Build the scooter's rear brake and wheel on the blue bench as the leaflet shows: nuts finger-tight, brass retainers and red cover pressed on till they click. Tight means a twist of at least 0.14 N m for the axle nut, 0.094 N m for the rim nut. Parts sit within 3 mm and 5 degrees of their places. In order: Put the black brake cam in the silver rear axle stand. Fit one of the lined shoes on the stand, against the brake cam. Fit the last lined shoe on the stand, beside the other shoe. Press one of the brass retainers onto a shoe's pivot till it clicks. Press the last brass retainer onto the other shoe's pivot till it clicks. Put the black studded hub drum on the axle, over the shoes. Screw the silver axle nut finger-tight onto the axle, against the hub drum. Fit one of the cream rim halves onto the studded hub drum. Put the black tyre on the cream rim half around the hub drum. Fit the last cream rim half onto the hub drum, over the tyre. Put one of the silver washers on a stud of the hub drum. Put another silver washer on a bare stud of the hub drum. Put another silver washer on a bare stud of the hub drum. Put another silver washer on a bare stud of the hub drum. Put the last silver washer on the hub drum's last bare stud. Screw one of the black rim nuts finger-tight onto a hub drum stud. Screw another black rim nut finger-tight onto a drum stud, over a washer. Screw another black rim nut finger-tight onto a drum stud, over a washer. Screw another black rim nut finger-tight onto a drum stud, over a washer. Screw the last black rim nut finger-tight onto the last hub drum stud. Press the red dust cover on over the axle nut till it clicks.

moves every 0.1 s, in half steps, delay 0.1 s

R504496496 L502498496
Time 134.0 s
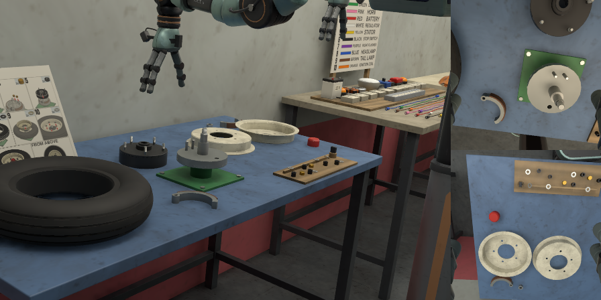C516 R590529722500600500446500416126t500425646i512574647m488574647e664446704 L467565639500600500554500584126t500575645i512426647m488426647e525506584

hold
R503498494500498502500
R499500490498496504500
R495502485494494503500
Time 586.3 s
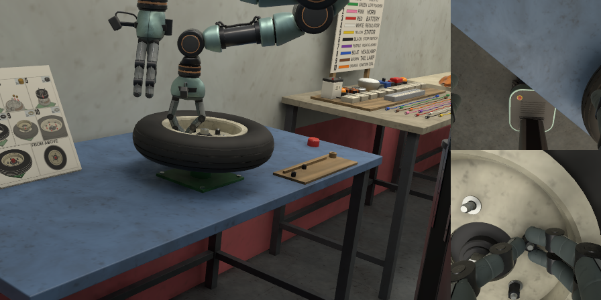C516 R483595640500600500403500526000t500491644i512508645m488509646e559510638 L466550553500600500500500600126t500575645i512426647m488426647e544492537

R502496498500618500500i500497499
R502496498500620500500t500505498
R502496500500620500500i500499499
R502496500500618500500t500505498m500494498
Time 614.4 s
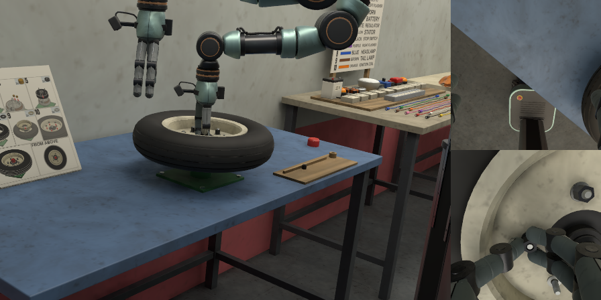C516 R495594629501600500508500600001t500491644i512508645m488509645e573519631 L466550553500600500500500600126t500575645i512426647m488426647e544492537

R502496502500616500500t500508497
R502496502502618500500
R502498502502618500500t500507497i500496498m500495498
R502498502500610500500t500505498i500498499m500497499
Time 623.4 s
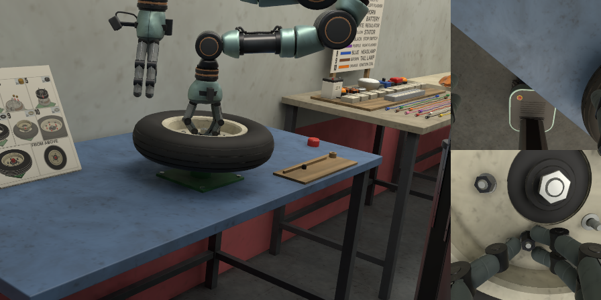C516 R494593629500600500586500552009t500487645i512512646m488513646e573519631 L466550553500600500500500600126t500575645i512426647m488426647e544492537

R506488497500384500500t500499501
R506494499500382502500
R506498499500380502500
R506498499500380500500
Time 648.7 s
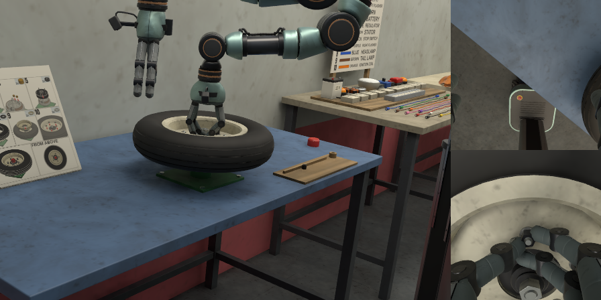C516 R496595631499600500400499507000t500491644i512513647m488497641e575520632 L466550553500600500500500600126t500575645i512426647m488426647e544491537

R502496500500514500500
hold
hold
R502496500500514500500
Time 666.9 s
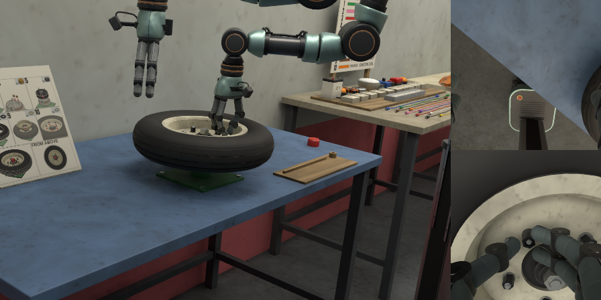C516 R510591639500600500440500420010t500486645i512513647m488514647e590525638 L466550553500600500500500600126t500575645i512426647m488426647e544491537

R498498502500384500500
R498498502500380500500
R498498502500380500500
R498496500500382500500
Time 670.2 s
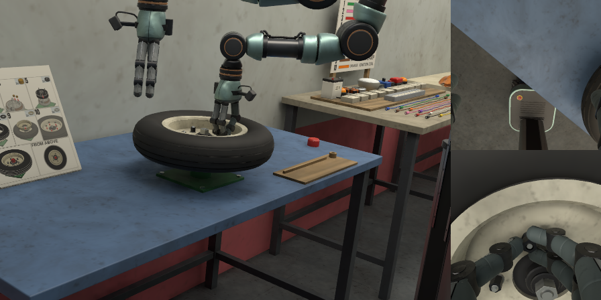C516 R510594640500600500426500433003t500490645i512509646m488510646e589525639 L466550553500600500500500600126t500575645i512426647m488426647e544491537

R502498496502618500500m500499500
R502498496500620502500t500501500
R502498496500620502500
R500498496500618500500i500500499
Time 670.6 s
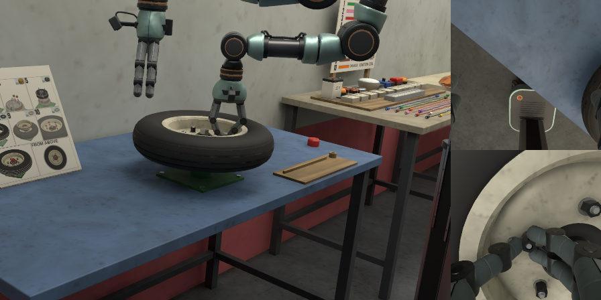C516 R510594639500600500401500511004t500489646i512509647m488510647e590525638 L466550553500600500500500600126t500575645i512426647m488426647e544491537

R500498496500618500500
R500498498500618500500
R500498498500616500500m500500499
R498498498500618500500t500501499
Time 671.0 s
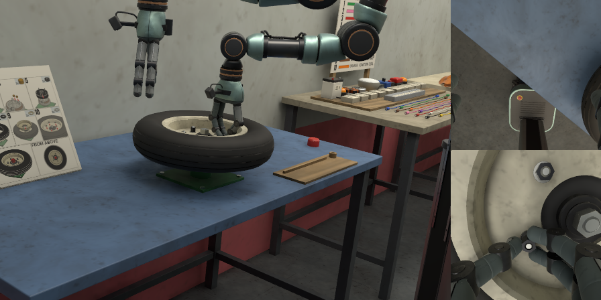C516 R510594638500600500442500581004t500489646i512510646m488510647e589525638 L466550553500600500500500600126t500575645i512426647m488426647e544491537

R498498498500618500500
R498498500500618500500t500502499
R498498500500620500500t500505498i500499500m500497500
R500498500502618500500t500508497i500496499m500495499
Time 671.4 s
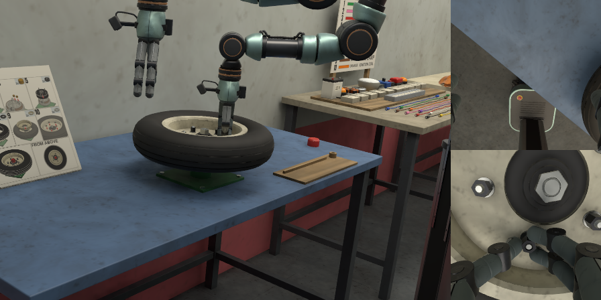C516 R509594638500600500521500598004t500489645i512509646m488511646e588525638 L466550553500600500500500600126t500575645i512426647m488426647e544491537

R500498502502618500500t500509496m500494498
R500498502500618500500t500507497
R500498502500616500500t500505498i500498499m500496498
R502498502500610500500t500503499i500499500m500498499
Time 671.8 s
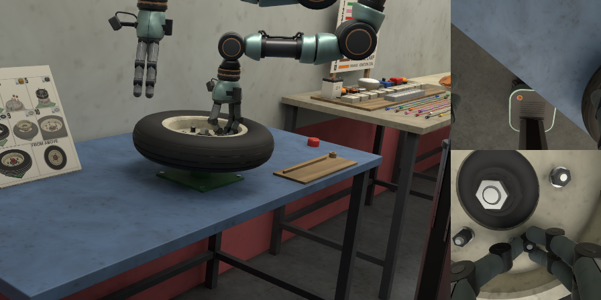C516 R508594639500600500587500549002t500490645i512508646m488510646e588524638 L466550553500600500500500600126t500575645i512426647m488426647e544491537

R502498502502570500500t500501500m500499500
R502498500500528500500t500499500i500501500m500501500
Rt500498500i500502500m500502500
R502498500500502500500t500498500i500503500m500502500
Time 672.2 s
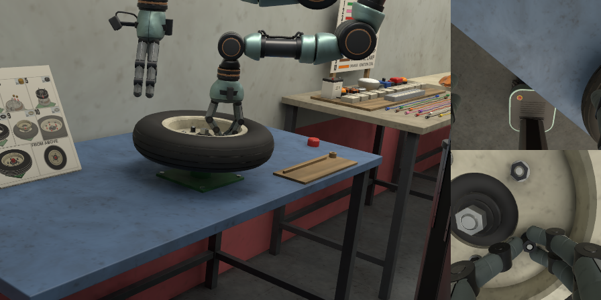C516 R508594639500600500598500519005t500488645i512509646m488511647e587524638 L466550553500600500500500600126t500575645i512426647m488426647e544491537

hold
hold
R504492496500452500500
R504484496500406500500
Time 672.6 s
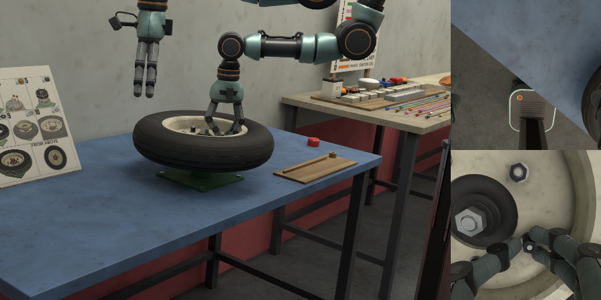C516 R508594639500600500596500529008t500487645i512512647m488513647e588524638 L466550553500600500500500600126t500575645i512426647m488426647e544491537

R504484496500382500500
R502488496500384502500i500501500
R504492496500384500500t500499500
R504494498500380500500
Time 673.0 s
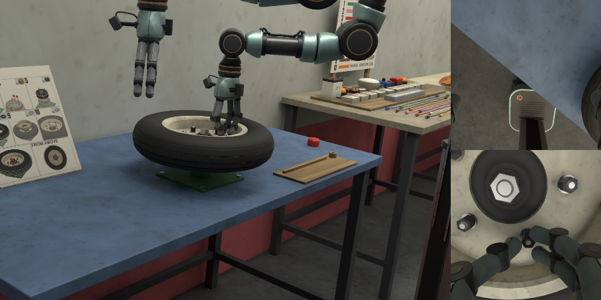C516 R509592638500600500543500590008t500487645i512512647m488513647e589525638 L466550553500600500500500600126t500575645i512426647m488426647e544491537

R504496498500382500500i500501500
R506498499500382500500t500499500
R506498501500380500500
R506498501500380500500
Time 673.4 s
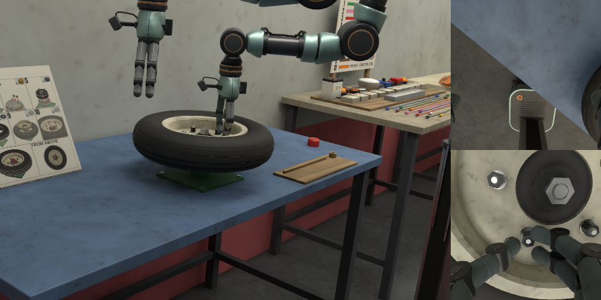C516 R510591638500600500461500592010t500486645i512513647m488513647e589525638 L466550553500600500500500600126t500575645i512426647m488426647e544491537

R504498502500382500500
R504498500500382500500
R504498502500382500500
R504500502500382500500
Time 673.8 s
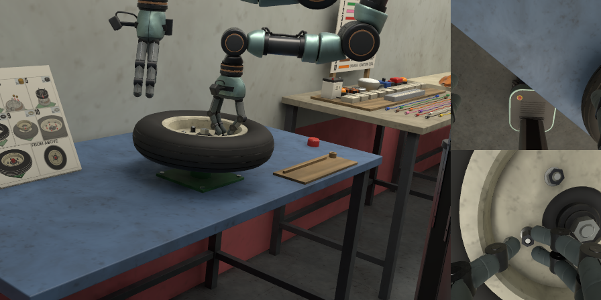C516 R510591639500600500405500533010t500486645i512513647m488513647e590525638 L466550553500600500500500600126t500575645i512426647m488426647e544491537

R502498502500382500500
R502498502500380498500
R502498502500382500500
R502498502500382500500
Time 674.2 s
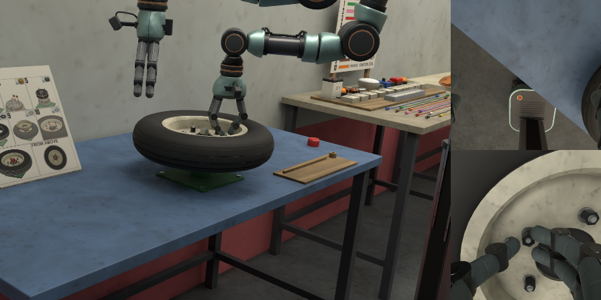C516 R510592639500600500412500452010t500486645i512513647m488513647e590525639 L466550553500600500500500600126t500575645i512426647m488426647e544491537

R500498502500382500500
R498498502500380500500
R498498502500382500500
R498498500500382500500
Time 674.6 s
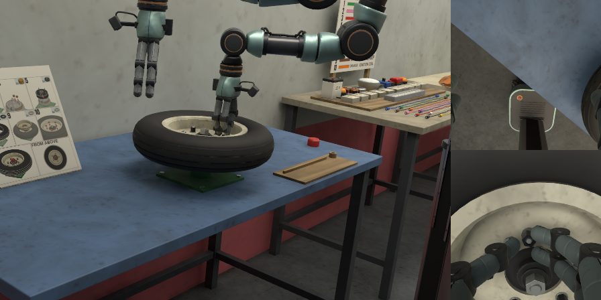C516 R509592640500600500477500403010t500486645i512513647m488513647e589525639 L466550553500600500500500600126t500575645i512426647m488426647e544491537

R500496500500382500500
R500496498500384500500
R498498498500384500500
R498498496500380500500
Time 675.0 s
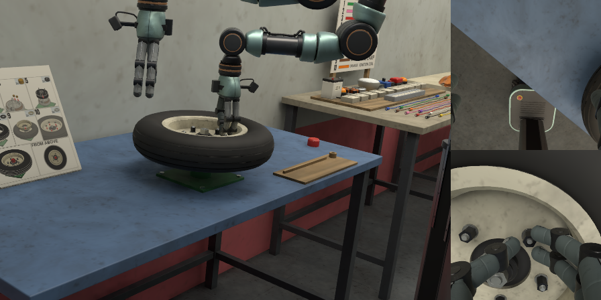C516 R509592640501600500557500418010t500486645i512513647m488513647e588525639 L466550553500600500500500600126t500575645i512426647m488426647e544491537

R500502496500380502500
R502506496500390502500
R502510496500430500500
R502512498500470500500t500503500i500497500m500497500
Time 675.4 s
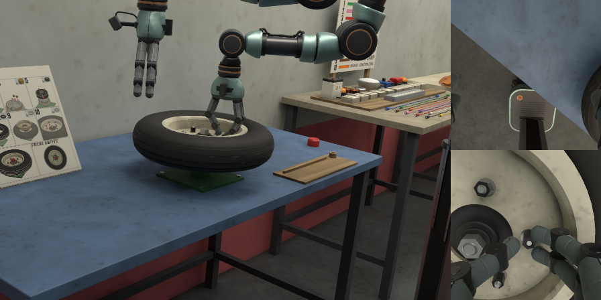C516 R509593639500600500597500476010t500486645i512513647m488513647e588525638 L466550553500600500500500600126t500575645i512426647m488426647e544491537

Rt500503499i500497499m500497499
R502502500t500507497i500494498m500494498
Rt500510496i500493497m500492497
Rt500507497i500495498m500494498
Rt500507497i500495498m500493497
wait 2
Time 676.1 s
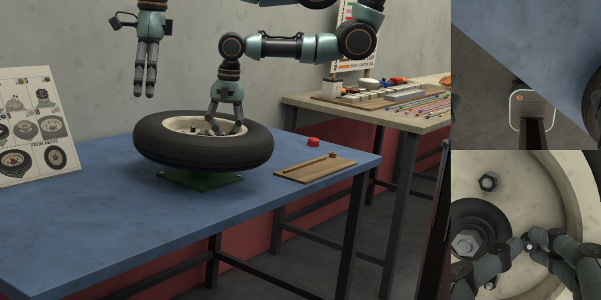C516 R508594639500600500598500478004t500489644i512510646m488511646e588524638 L466550553500600500500500600126t500575645i512426647m488426647e544491537

R502498500500548500500
R504498502500594500500
R504498502500614500500t500507497i500494498m500494498
R506498503502616500500t500507497i500494498
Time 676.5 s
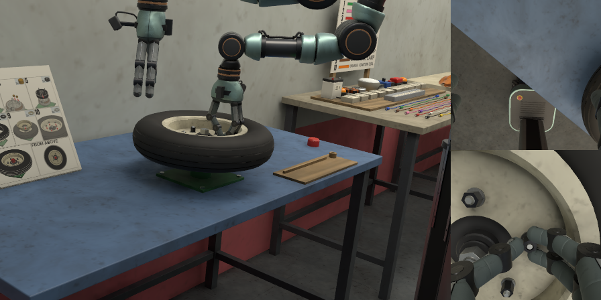C516 R509594640500600500574500433002t500490644i512509645m488509645e588525639 L466550553500600500500500600126t500575645i512426647m488426647e544491537

R506498501502618500500t500508497i500494498m500494498
R506498501500618500500t500509496m500493497
R504498498500618500500i500494497m500492497
R504498498500618500500
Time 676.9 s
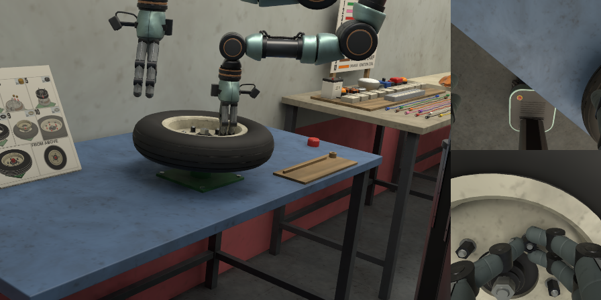C516 R509594640500600500499500400001t500491644i512508645m488509645e589525639 L466550553500600500500500600126t500575645i512426647m488426647e544491537

R504496498500618500500
R504496498500618502500i500494498
R504498496500616500500
R502498496500620500500
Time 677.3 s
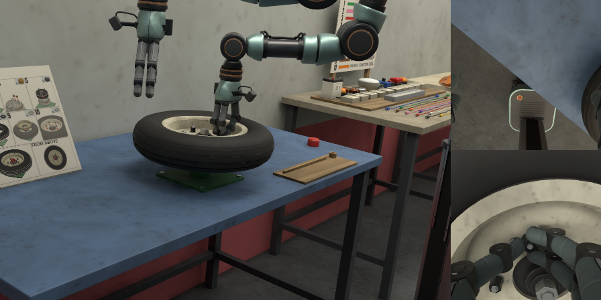C516 R510594640500600500426500433001t500491644i512508645m488508645e589525639 L466550553500600500500500600126t500575645i512426647m488426647e544491537

R502498496500620500500
R502498496500616500500
R500498496500618500500
R500498496502616500500t500508497m500494498
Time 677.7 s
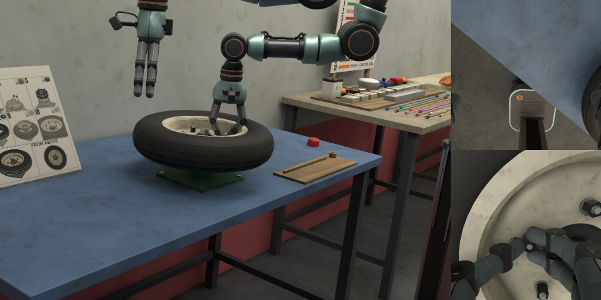C516 R510595639500600500401500512000t500491644i512508645m488508645e589525638 L466550553500600500500500600126t500575645i512426647m488426647e544491537

R500496498502616500500
R500496498500618502500
R498498498500618502500t500507497i500496498m500495498
R498498498500616500500t500506497m500496498
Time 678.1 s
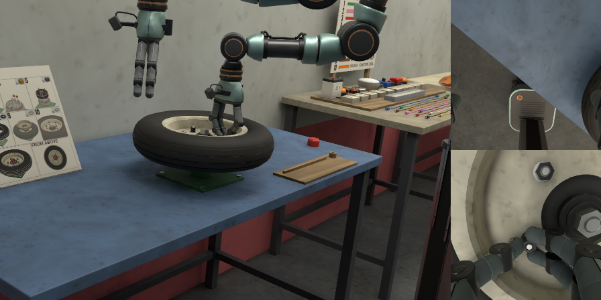C516 R510594638500600500442500581001t500490644i512508645m488508646e589525638 L466550553500600500500500600126t500575645i512426647m488426647e544491537

R498498500500618500500t500506498i500497499m500497499
R498498500500616500500t500505498i500498499
R498498500500616500500
R500498502500618500500
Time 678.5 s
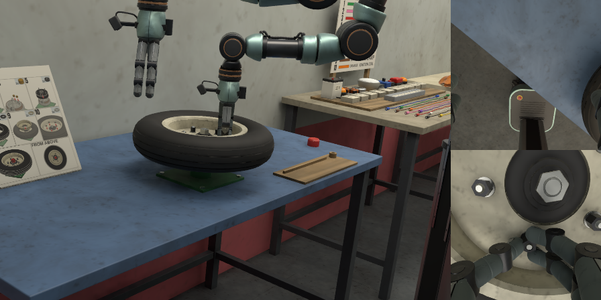C516 R509594638500600500521500598001t500490645i512508646m488509646e588525638 L466550553500600500500500600126t500575645i512426647m488426647e544491537

R500498502500620500500i500497499
R500498502502616500500
R500498502502620500500
R502498502500610500500t500504498i500498499m500497499
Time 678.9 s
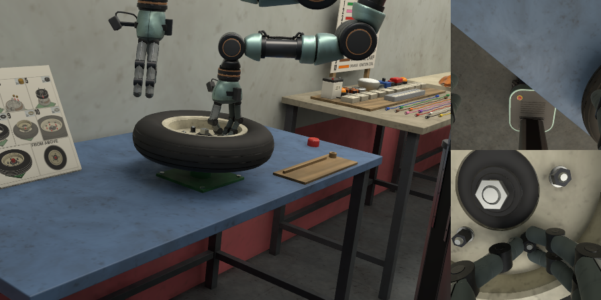C516 R508595639500600500587500549001t500490645i512508646m488509646e588524638 L466550553500600500500500600126t500575645i512426647m488426647e544491537

R502498502500570500500t500501500i500499500m500499500
R502498500500532500500t500499500i500501500m500501500
R502498500t500498500i500502500m500502500
Rt500498500
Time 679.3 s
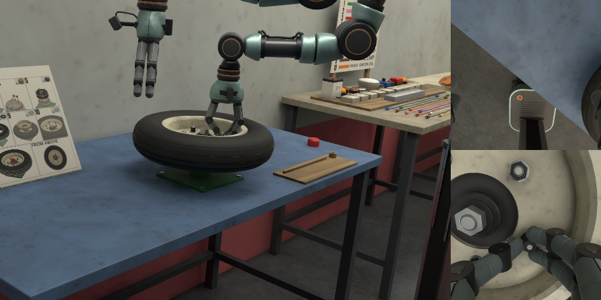C516 R508594639500600500598500518004t500489645i512509646m488510646e588524638 L466550553500600500500500600126t500575645i512426647m488426647e544491537

hold
Ri500501500
R502496498500492500500
R502492498500454500500
R504486496500410500500
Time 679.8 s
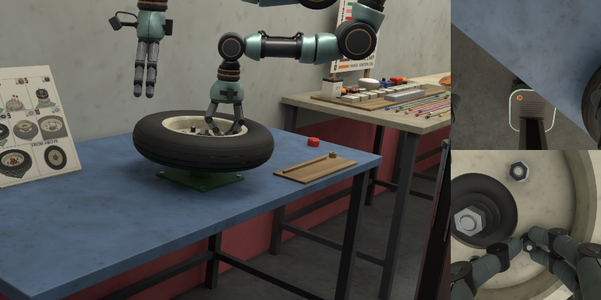C516 R508594639500600500597500523006t500488645i512511646m488511646e588524638 L466550553500600500500500600126t500575645i512426647m488426647e544491537

R504484496500386500500
R504486496500384500500
R504492498500384500500m500501500
R504496498500384500500t500499500i500501500
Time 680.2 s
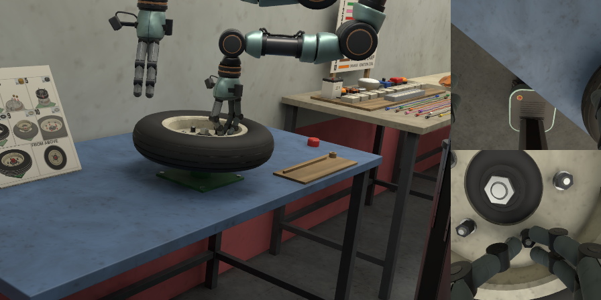C516 R509592638500600500552500586007t500487645i512511646m488511646e588525638 L466550553500600500500500600126t500575645i512426647m488426647e544491537

R504498498500382500500i500502500
R504498498500380500500m500501500
R506498501500380500500
R506496501498384500500t500499501i500501501
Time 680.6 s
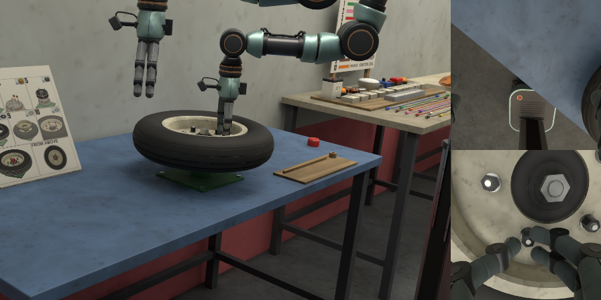C516 R509592638500600501470500596009t500486645i512513646m488512646e589525638 L466550553500600500500500600126t500575645i512426647m488426647e544491537

R506498501498384500500
R504498502500380500500m500501500
R504498502500382500500
R502498502500384500500
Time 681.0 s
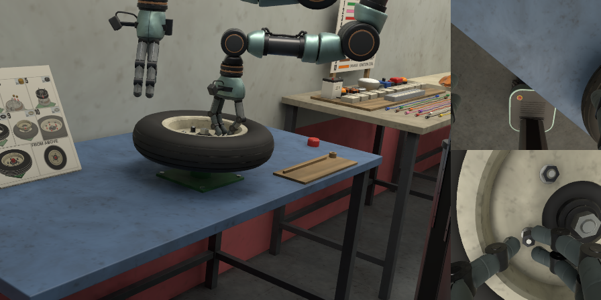C516 R510592639500600500409500542011t500485646i512514647m488513646e590525638 L466550553500600500500500600126t500575645i512426647m488426647e544491537

R502498502500384500500
R502498502500384500500
R502498502500384500500
R502498502500382500500
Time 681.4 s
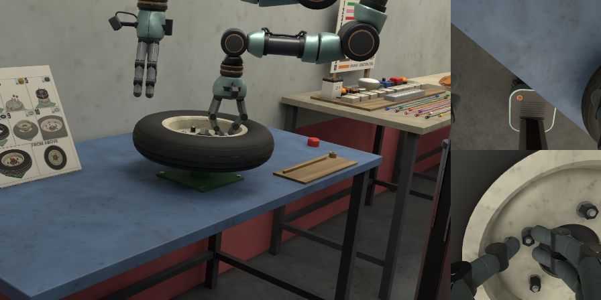C516 R510592639500600500408500461011t500485646i512514647m488513646e590525639 L466550553500600500500500600126t500575645i512426647m488426647e544491537

R500498502500382500500
R498498502500382500500
R498498500500382500500
R498498500500382500500
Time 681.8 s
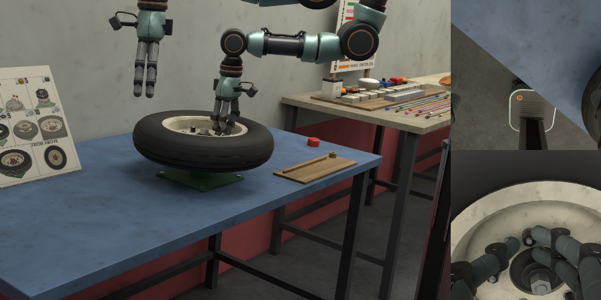C516 R509592640500600500468500405011t500485646i512514647m488513646e589525639 L466550553500600500500500600126t500575645i512426647m488426647e544491537

R500498500500384500500
R498496498500382500500
R498496498500382500500
R498498496500382500500
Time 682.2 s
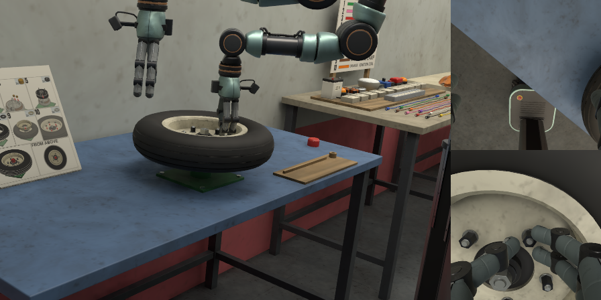C516 R509592640500600500549500413011t500485646i512514647m488513646e588525639 L466550553500600500500500600126t500575645i512426647m488426647e544491537

R502502496500382500500
R502506496500388500500
R502512498500430500500
R502512498500470502500t500503500i500496500m500497501
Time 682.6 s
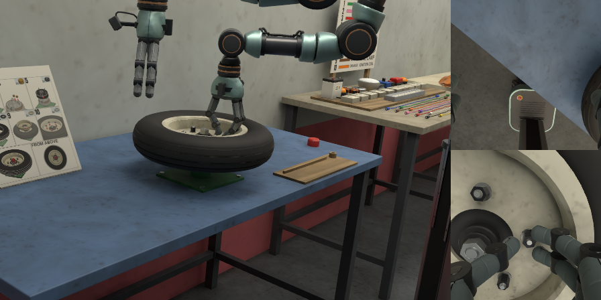C516 R509593639501600500596500473011t500485646i512514647m488513646e588524638 L466550553500600500500500600126t500575645i512426647m488426647e544491537

R502508498t500504499i500497499m500498500
Rt500508497i500494498m500495498
Rt500510495i500493496m500493496
Rt500509496i500494497m500494497
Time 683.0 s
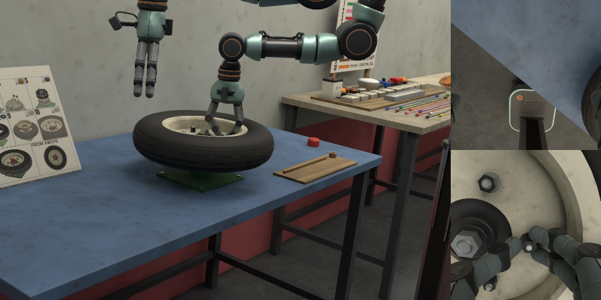C516 R509595639500600500598500478005t500488645i512510646m488512646e588525638 L466550553500600500500500600126t500575645i512426647m488426647e544491537

Rt500510495m500493497
R502496498m500493497
Rt500510495i500496499m500492497
Rt500510496
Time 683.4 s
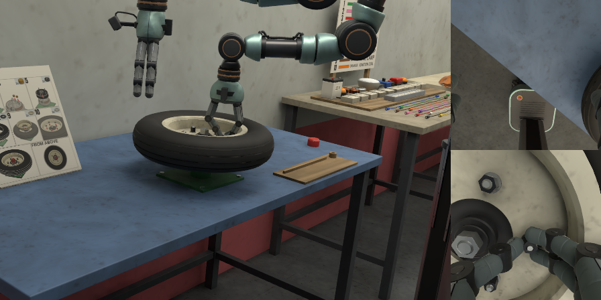C516 R508595639500600500598500478002t500490644i512508644m488511646e588525638 L466550553500600500500500600126t500575645i512426647m488426647e544491537

R504496498500508500500t500506498i500499500m500494498
R504496500500546500500m500495498
R504496500500590500500
R504496500500612500500t500507497m500494498
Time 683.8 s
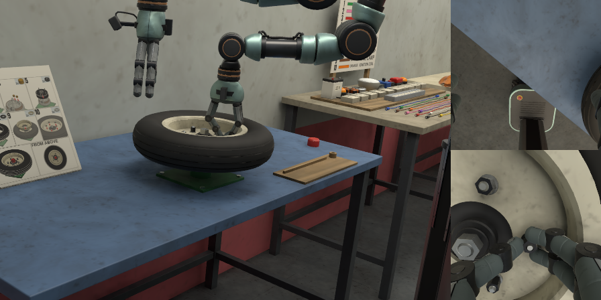C516 R508595640500600500591500458002t500490645i512508645m488511646e588525638 L466550553500600500500500600126t500575645i512426647m488426647e544492537

R504496500500616500500t500508497i500497500m500493498
R504496500500618500500t500510496i500496499m500492497
R504496498500616500500t500510495
R504498498500616500500t500509496
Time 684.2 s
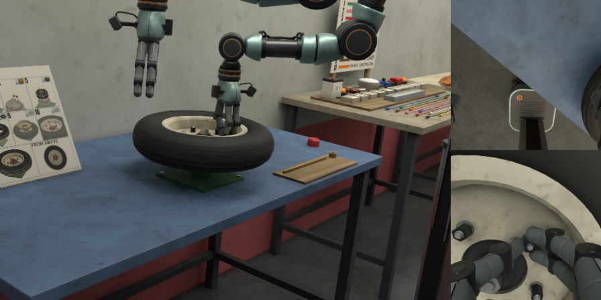C516 R509595640500600500530500405001t500491645i512508646m488511646e588525639 L466550554500600500500500600126t500575645i512426647m488426647e544491537

R504498498500620500500t500508497i500497499m500493498
R504496496500620500500t500506498m500494498
R504496496502616500500i500498500
R502498496502618500500t500505498i500499500m500496498
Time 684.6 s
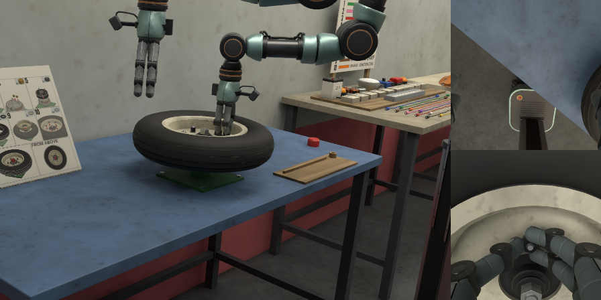C516 R510595640501600500449500414002t500490645i512508646m488510646e589525639 L466550553500600500500500600126t500575645i512426647m488426647e544491537

R502498496500616502500t500504498i500500501m500497499
R502498496500618502500t500503498i500501500m500498499
R500498498500616500500t500502499i500502501
R500498498500616500500m500499499
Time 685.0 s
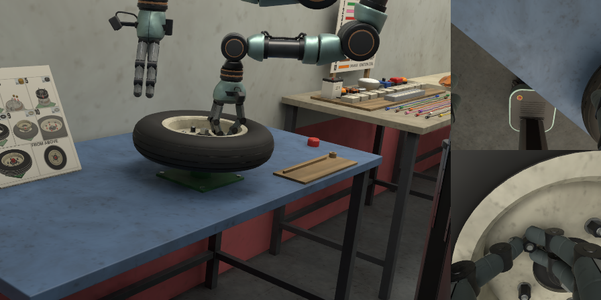C516 R510595639500600500402500480003t500490645i512508646m488511646e589525638 L466550553500600500500500600126t500575645i512426647m488426647e544491537

R500498498500618500500t500503499m500498499
R500498498502618500500t500504498i500500499m500497499
R500498498502618500500
R500498498500616500500t500505498
